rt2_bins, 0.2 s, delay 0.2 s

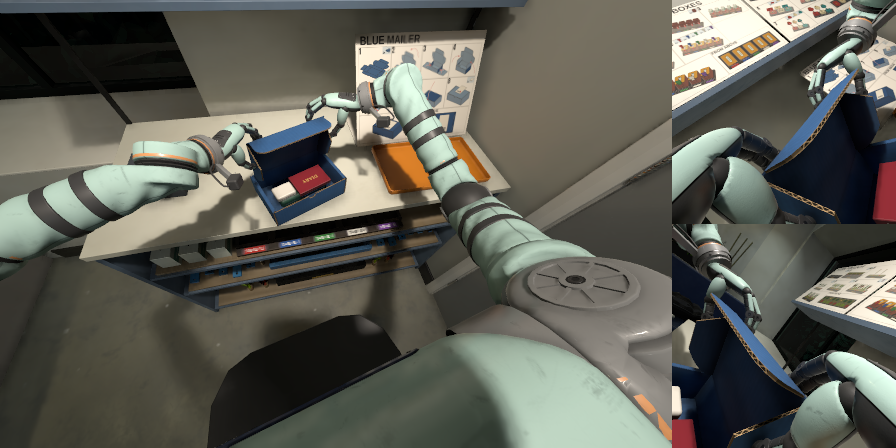R 600 -192 166, 8 49 -87, 51 73 46, 45, tips 11 10 104, 17 68 105, 3 68 105. L 565 -26 166, 28 -41 -87, -77 45 -46, 45, tips 11 -10 104, 18 -67 105, 4 -68 105. Base. Camera 139 -29 530, 45 -23 -86, -37 -93 6

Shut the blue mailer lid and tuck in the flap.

0 116 125 116 148 111 151 117 128 128 128 128 128 128 128 128 128 116 126 116 117 104 104 120 128 128 128 128 128 128 128 128 128 128 128 128
